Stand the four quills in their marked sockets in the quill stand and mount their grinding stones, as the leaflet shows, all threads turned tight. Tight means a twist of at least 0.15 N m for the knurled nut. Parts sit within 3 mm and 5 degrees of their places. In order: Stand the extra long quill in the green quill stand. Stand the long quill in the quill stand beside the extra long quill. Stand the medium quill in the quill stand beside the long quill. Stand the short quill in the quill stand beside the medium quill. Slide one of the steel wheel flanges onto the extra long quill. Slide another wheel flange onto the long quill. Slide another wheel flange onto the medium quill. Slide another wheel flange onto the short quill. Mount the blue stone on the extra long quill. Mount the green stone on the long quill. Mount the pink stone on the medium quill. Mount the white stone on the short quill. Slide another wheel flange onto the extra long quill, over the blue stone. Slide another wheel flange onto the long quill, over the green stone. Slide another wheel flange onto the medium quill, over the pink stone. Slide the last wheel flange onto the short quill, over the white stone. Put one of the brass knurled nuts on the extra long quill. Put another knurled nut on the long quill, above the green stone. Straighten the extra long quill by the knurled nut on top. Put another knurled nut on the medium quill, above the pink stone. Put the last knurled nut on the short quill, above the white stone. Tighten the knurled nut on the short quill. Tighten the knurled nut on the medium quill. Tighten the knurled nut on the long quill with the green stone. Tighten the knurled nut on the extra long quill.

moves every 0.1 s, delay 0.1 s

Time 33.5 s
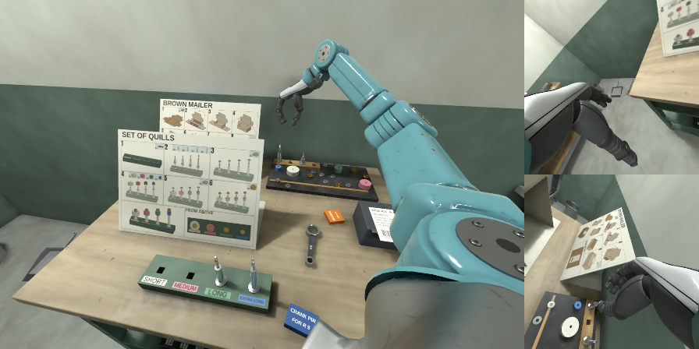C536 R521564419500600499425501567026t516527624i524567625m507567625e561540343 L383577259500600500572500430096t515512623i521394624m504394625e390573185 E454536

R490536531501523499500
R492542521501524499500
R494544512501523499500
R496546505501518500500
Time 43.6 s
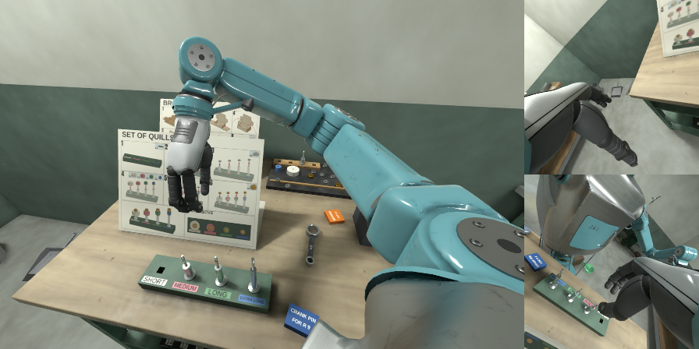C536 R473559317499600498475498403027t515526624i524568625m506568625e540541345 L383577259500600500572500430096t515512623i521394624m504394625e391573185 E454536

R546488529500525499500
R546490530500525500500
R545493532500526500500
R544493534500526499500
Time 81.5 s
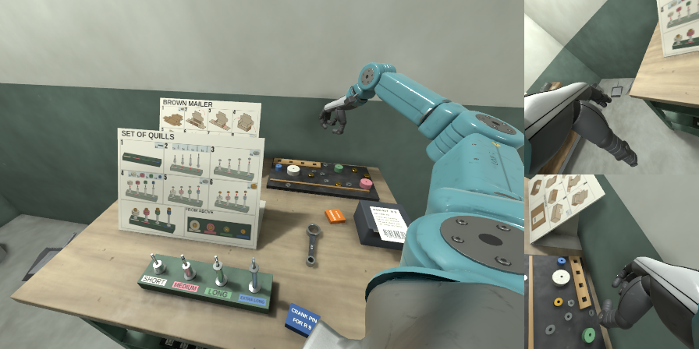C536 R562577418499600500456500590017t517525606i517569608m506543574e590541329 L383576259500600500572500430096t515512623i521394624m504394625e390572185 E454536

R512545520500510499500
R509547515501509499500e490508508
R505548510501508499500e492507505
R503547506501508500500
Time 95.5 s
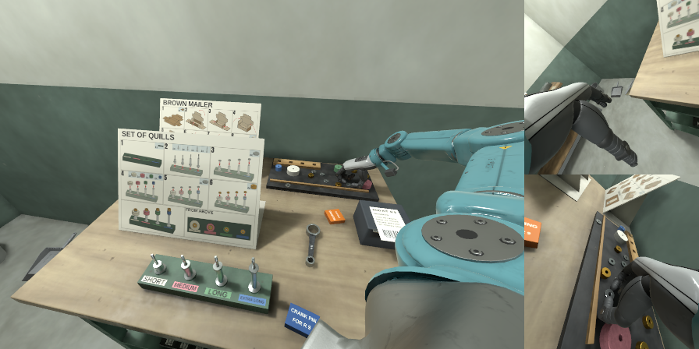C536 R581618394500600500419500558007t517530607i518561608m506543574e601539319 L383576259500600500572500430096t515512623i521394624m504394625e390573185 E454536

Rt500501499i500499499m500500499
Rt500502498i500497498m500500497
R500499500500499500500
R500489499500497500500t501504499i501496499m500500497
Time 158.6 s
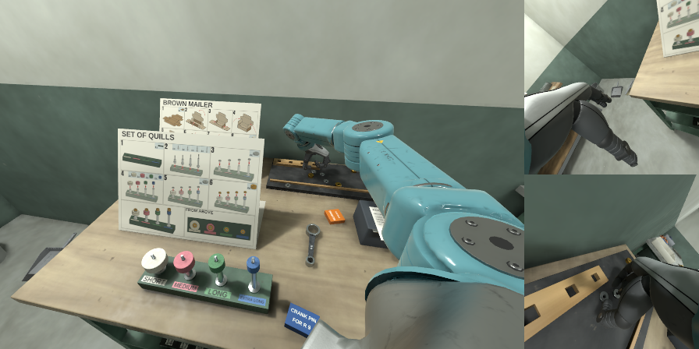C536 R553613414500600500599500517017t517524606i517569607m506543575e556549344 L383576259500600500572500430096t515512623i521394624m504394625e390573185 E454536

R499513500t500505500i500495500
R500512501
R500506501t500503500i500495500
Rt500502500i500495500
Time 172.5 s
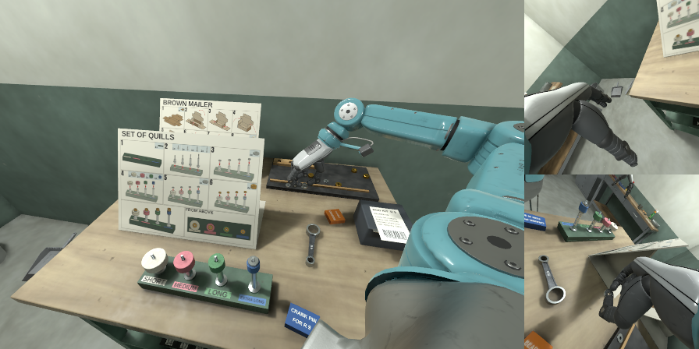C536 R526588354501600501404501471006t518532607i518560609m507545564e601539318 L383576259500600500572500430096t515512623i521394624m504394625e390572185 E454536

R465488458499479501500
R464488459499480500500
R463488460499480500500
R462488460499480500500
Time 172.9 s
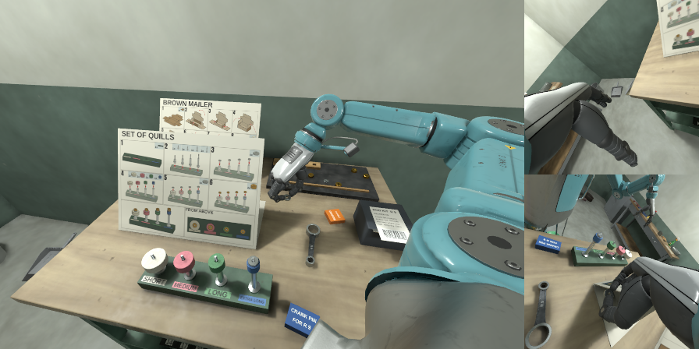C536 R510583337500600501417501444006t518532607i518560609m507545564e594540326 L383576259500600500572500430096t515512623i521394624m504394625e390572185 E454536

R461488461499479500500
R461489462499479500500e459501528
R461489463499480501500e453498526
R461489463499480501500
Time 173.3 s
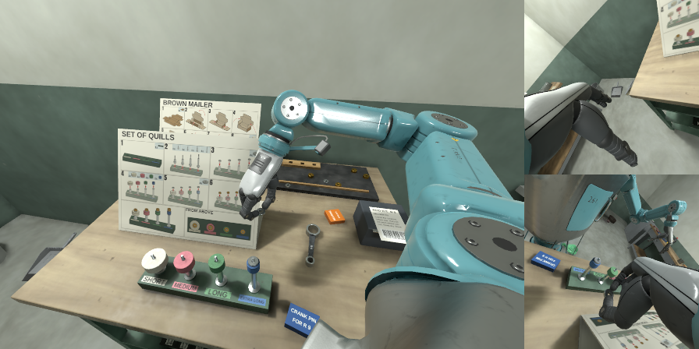C536 R494579320500600500438500422006t518532607i518560609m507545564e576541338 L383576259500600500572500430096t515512623i521394624m504394625e390573185 E454536

R462492465500480500500
R464497467500480500500
R470508472500480500500
R477518478499481501500
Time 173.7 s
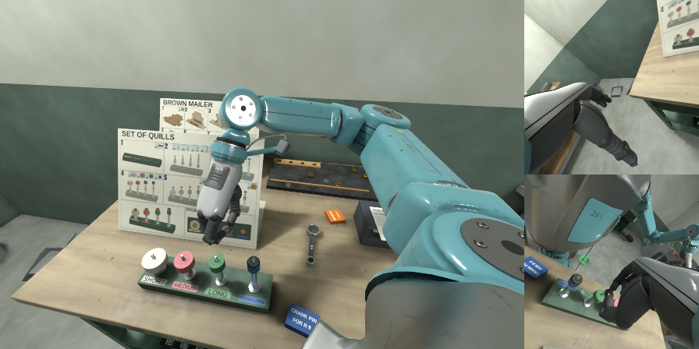C536 R480577307501600501461501408006t518532607i518560609m507545564e557541344 L383576259500600500572500430096t515512623i521394624m504394625e390572185 E454536

R487524488499484501500
R496525496500488501500e488508500
R500516499500494500500
R501505500500498500500
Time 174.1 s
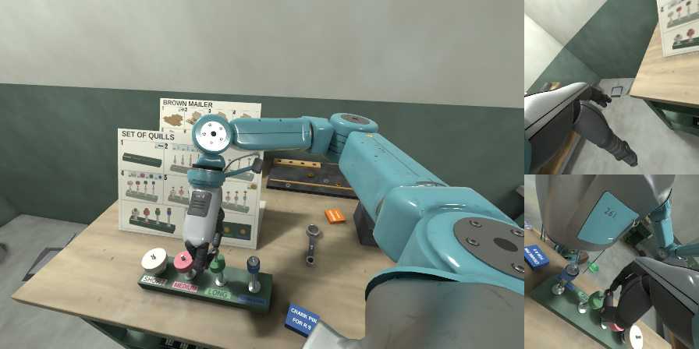C536 R476587303500600500481500402006t518532607i518560609m507545564e544546345 L383576259500600500572500430096t515512623i521394624m504394625e390573185 E454536

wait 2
R500500500
hold
R500501500
R500502500
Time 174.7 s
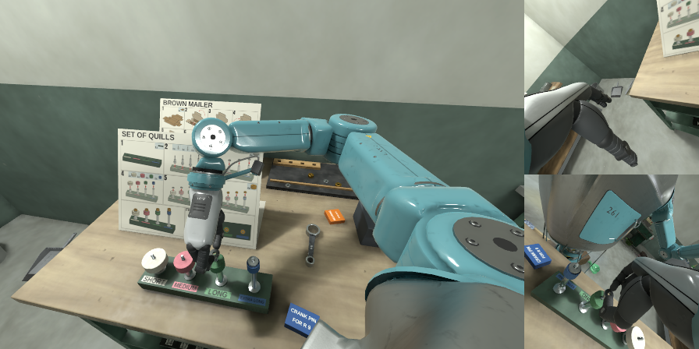C536 R476587303500600500482500402006t518532607i518560609m507545564e544546345 L383576259500600500572500430096t515512623i521394624m504394625e390573185 E454536

R500504500
R500505500
R500506500
R500506500
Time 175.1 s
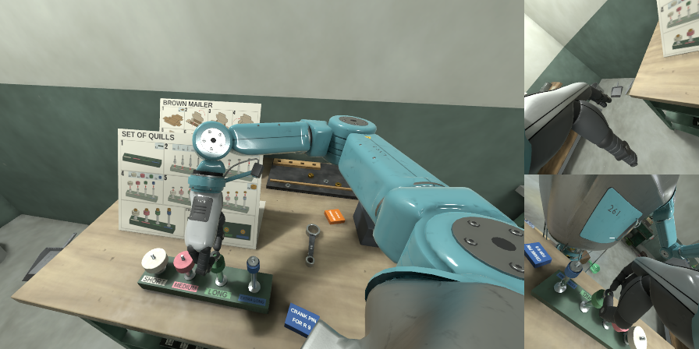C536 R476589303500600500482500402006t518532607i518560609m507545564e545547345 L383576259500600500572500430096t515512623i521394624m504394625e390573185 E454536

R500506500
R500506500
R500506500
R500504500
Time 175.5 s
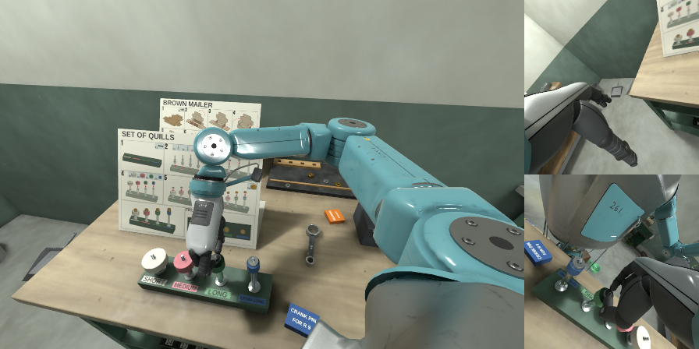C536 R476592303500600500482500402006t518532607i518560609m507545564e545548345 L383576259500600500572500430096t515512623i521394624m504394625e390573185 E454536

R500502500
hold
Rt499504497m500501499
hold
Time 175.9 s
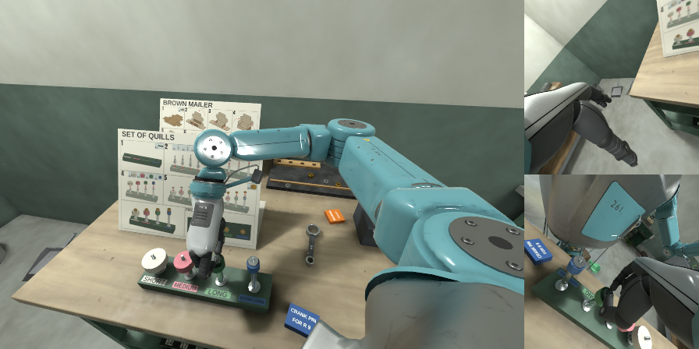C536 R476592303500600500482500402006t518532607i518560609m507545564e545548345 L383576259500600500572500430096t515512623i521394624m504394625e390573185 E454536

Rt499502499i501496498
R500499500t500501500i500499500m500499501
R500498500t500499500i500501500
R500497500t501498500i500502500
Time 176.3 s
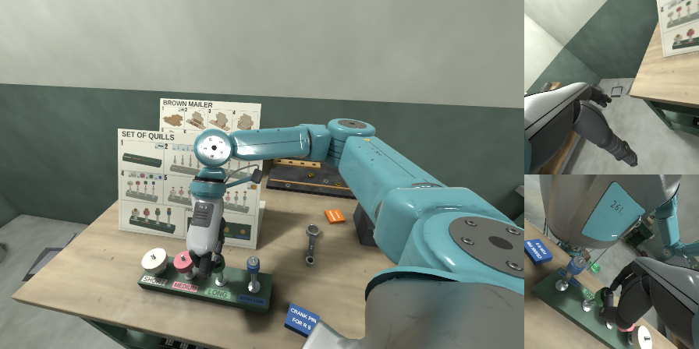C536 R476592303500600500482500402006t518531607i518560609m507545564e545548345 L383576259500600500572500430096t515512623i521394624m504394625e390573185 E454536

R500489500t500497500i499503500
R501476501t499493500i499508499m500499504
R507469506t499494501m500500506
R519473515t500497500m500500506
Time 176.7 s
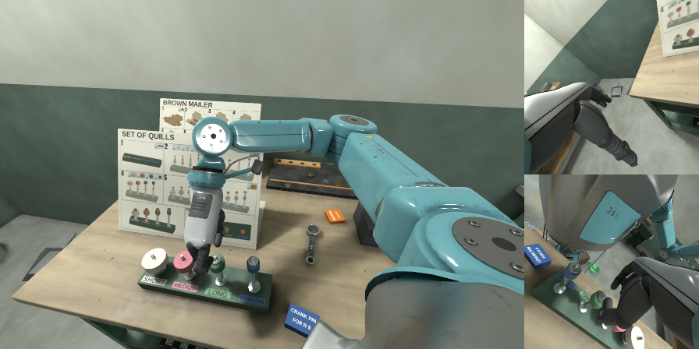C536 R477583304500600500482500402016t517525607i517568608m507544567e546545345 L383576259500600500572500430096t515512623i521394624m504394625e390573185 E454536

R530483524m500500506
R536497529t500500499e539497495
R535506529500505500500m500500503e542498492
R530508524500516500500e547498487
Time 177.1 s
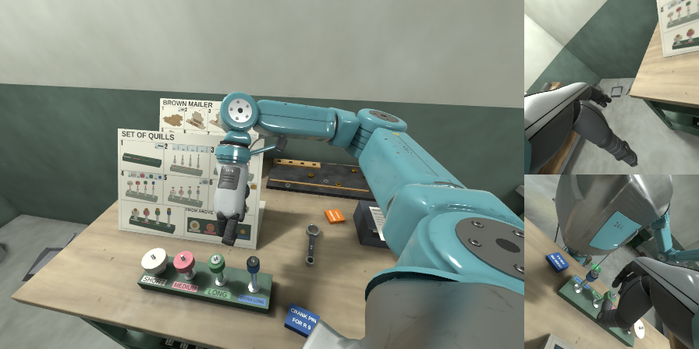C536 R491580315499600500479500402017t517524606i517569608m507544573e562543343 L383576259500600500572500430096t515512623i521394624m504394625e390572185 E454536

R525508520500526499500
R524508518500531499500
R523508519500533500500
R522507519500534500500
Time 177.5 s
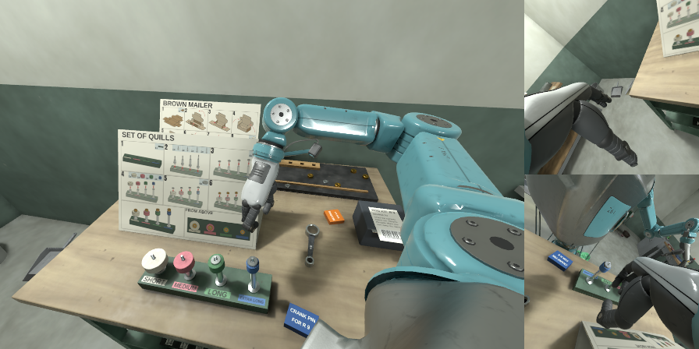C536 R501584324500600500440500420017t517524606i517569608m507544574e582542334 L383577259500600500572500430096t515512623i521394624m504394625e390573185 E454536

R522507519500533500500
R522508519500533500500
R522508520500533500500e534496469
R522508520500533500500
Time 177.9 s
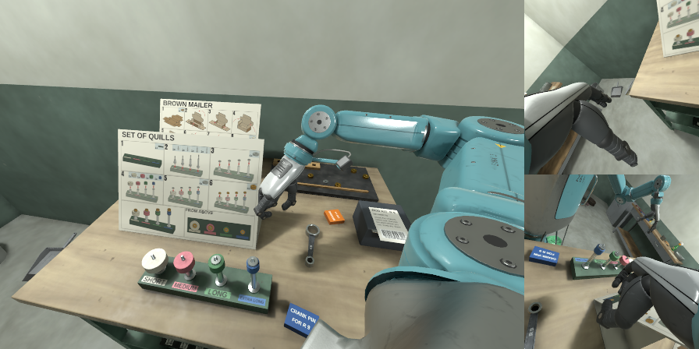C536 R510587332500600500409500458017t517524606i517569608m507544574e598540322 L383576259500600500572500430096t515512623i521394624m504394625e390573185 E454536

R521507520501533500500
R521507520501533499500
R521507520500533500500
R520508521500533500500
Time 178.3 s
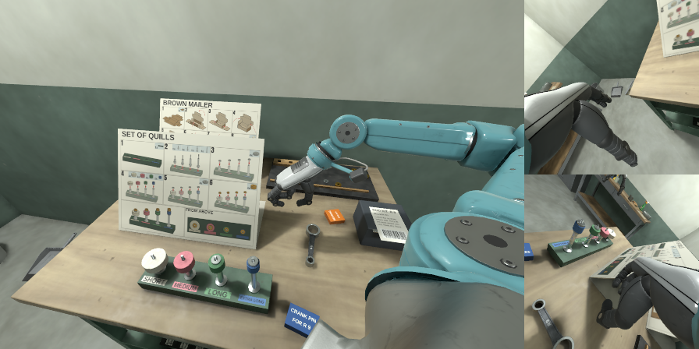C536 R518590339500600500400500500017t517524606i517569608m507544574e605538312 L383576259500600500572500430096t515512623i521394624m504394625e390573185 E454536

R520508522500534500500e510494481
R520507522500534500500e508495484
R520507522500534500500e507495487
R519508522501533500500e504497492
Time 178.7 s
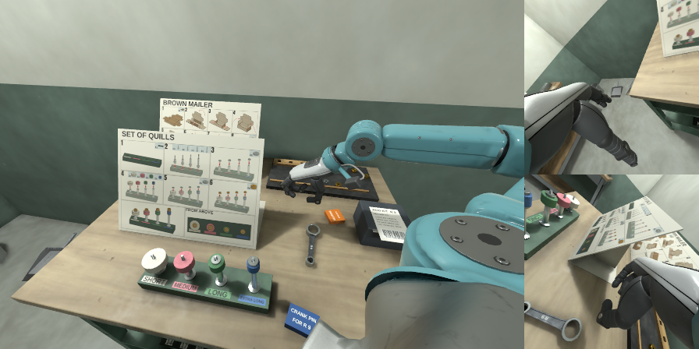C536 R528593350500600499415500553017t517524606i517569608m507544574e611534303 L383576259500600500572500430096t515512623i521394624m504394625e390573185 E454536

R518508522501533500500
R518508523500534500500
R518507524500534500500
R517508524500534500500
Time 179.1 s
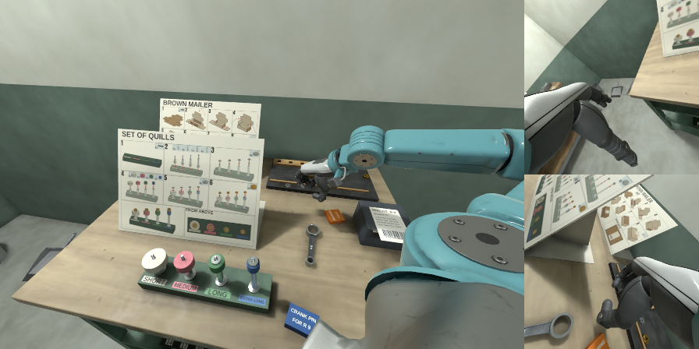C536 R536597360500600500451500587017t517524606i517569608m507544574e611534303 L383576259500600500572500430096t515512623i521394624m504394625e390573185 E454536

R517508523500534499500
R517508524500534499500e492510517
R516508525501534500500
R516507525501534500500
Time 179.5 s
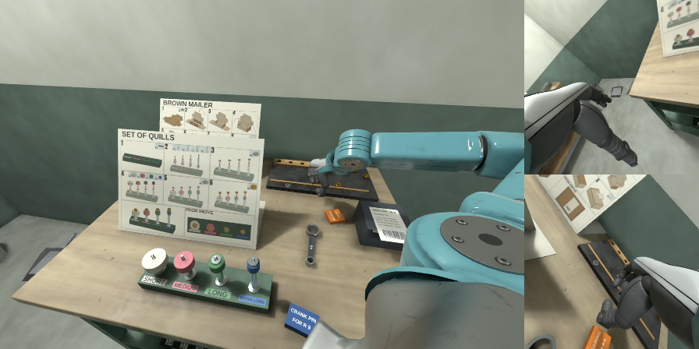C536 R543600370499600500498500600017t517524606i517569608m507544574e607538310 L383576259500600500572500430096t515512623i521394624m504394625e390573185 E454536

R516508524500533499500
R515508524500533499500
R515508524500534499500
R516508524500534500500
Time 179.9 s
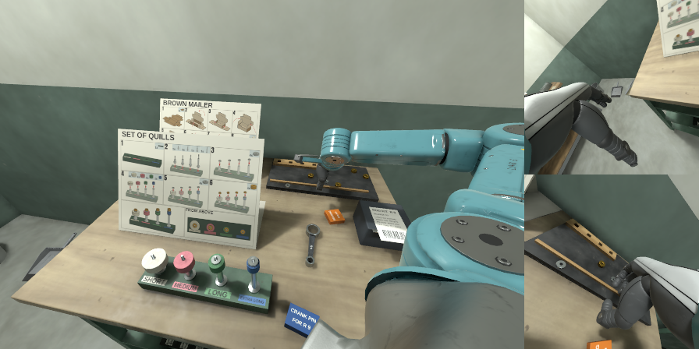C536 R550603380500600500546500589017t517524606i517569608m507544574e600540320 L383576259500600500572500430096t515512623i521394624m504394625e390573185 E454536

R516508524500533500500
R516508525500533499500
R515508525500534499500
R515510524500534500500
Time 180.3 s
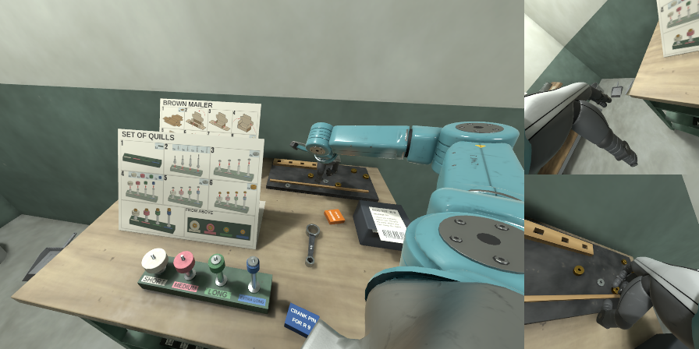C536 R557607391500600500583500556017t517524606i517569608m507544574e590544329 L383576259500600500572500430096t515512623i521394624m504394625e390573185 E454536

R513513520500530500500
R510517514500524499500
R505516508501516499500
R502509503501508500500
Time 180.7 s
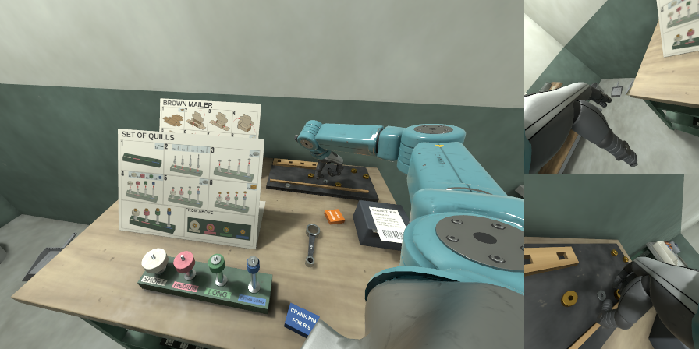C536 R561613397500600500597500522017t517524606i517569608m507544574e579548335 L383576259500600500572500430096t515512623i521394624m504394625e390573185 E454536

hold
hold
hold
R500507501t501505500i501495500
R500513501
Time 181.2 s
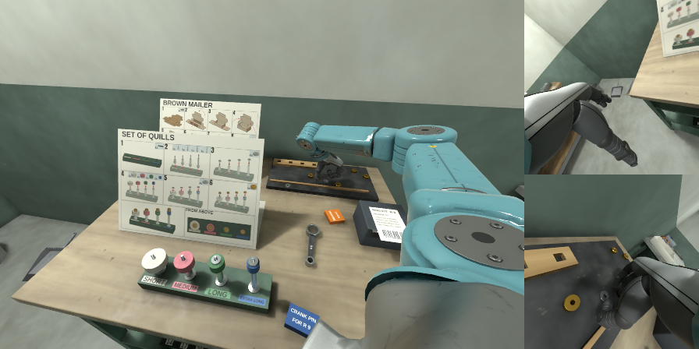C536 R561614398500600500598500520017t517525606i517569608m507544574e579548336 L383576259500600500572500430096t515512623i521394624m504394625e390573185 E454536

R500511500t500504500i500495500
R500505500t500502500i501495500
R500502500i501495500
R500501500t500502500i501495500
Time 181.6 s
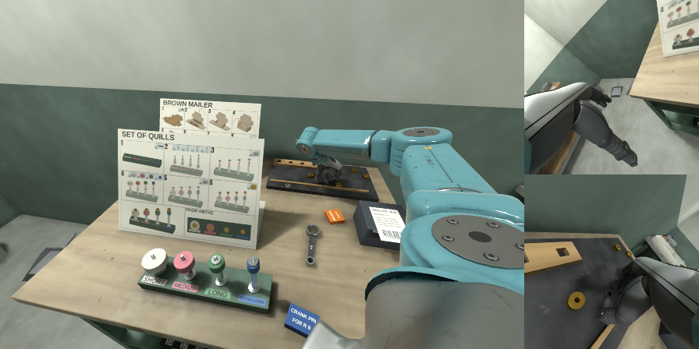C536 R561618398500600500598500520009t518530606i518562608m507544574e578549336 L383576259500600500572500430096t515512623i521394624m504394625e390573185 E454536

Rt500503500i500495500
Rt500500499i500499500
Rt500502498i500498498m500500499
R500499500500499500500t501504498i501496497m500500497
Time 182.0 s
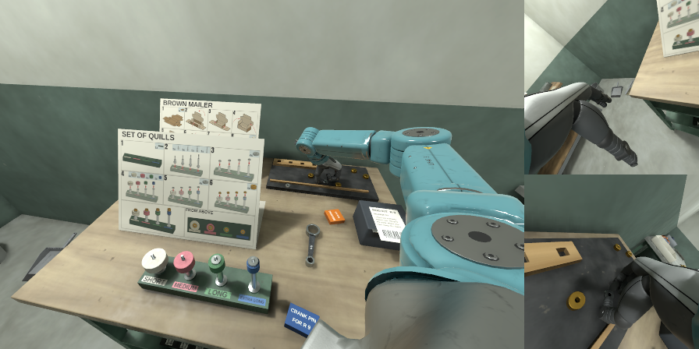C536 R561618398500600500598500521007t518530606i518559608m507544574e578549336 L383576259500600500572500430096t515512623i521394624m504394625e390573185 E454536

R500489500500496500500t501505498i501495497
R500475500500491500500t500506498i501493497m500500497
R499460499500483500500m500500497
R497449499500475500500m500500497
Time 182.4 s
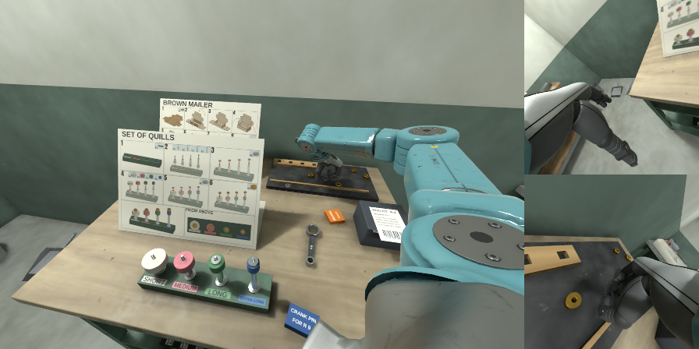C536 R561611398500600500595500530006t518531607i518560608m507544570e583546334 L383576259500600500572500430096t515512623i521394624m504394625e390573185 E454536

R492445497500472500500m500500497
R486445494500472500500
R479448492499473500500m500500497
R474451490499473499500
